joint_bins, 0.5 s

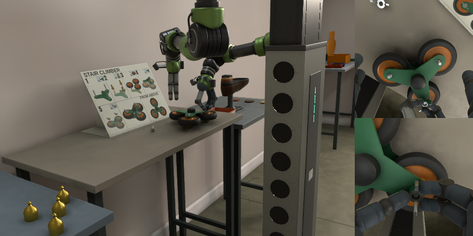R joints -3 -23 102 42 -77 87, 305 -135 60, 2 2 -100, -7 -100 -2, 9, tips 0 -13 130, 12 14 131, -12 13 130. L joints -36 -7 103 16 -59 154, 393 -34 142, 1 0 -100, 54 -84 0, 126, tips 0 75 145, 12 -74 146, -12 -74 147. Torso joints 820. Base. Camera -471 1143 398, 57 -79 -24, -81 -58 -4

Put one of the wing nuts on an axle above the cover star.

128 128 128 128 128 128 35 128 123 129 128 135 130 128 133 129 128 128 128 128 128 128 254 128 128 128 128 128 128 128 128 128 128 128 128 128
